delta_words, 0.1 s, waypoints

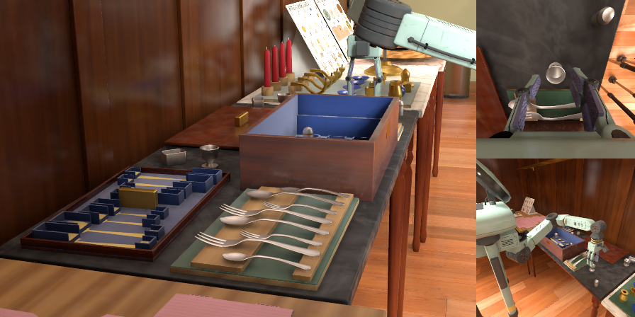R 321 335 1753, 0 100 0, 95 0 -32, 55. Base. Camera 1197, -1 28 96, 100 2 0

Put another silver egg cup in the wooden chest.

R down 1 tipaway 0
